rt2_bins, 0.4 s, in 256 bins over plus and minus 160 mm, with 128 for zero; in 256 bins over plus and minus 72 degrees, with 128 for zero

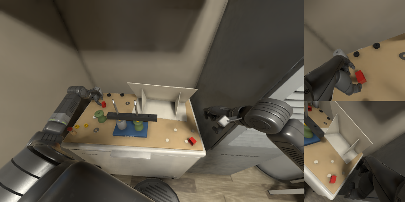R 417 -107 1074, 0 0 -100, 84 55 0, 26, tips 16 18 107, 17 75 108, 6 43 74, -10 40 66, -21 39 60. L 434 634 919, 11 -16 -98, -83 -55 0, 32, tips 15 -14 124, 15 -79 126, 6 -43 74, -10 -41 66, -21 -39 59. Base. Head 23 44. Camera 66 35 1482, 66 29 -70, 40 -92 0

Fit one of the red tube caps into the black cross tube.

0 128 128 128 128 128 128 186 128 128 128 128 128 128 128 128 128 128 128 128 128 128 128 130 127 130 107 114 125 169 128 128 128 128 128 128 128 128 128 128 128 128 128 128 128 128 128 128 128 128
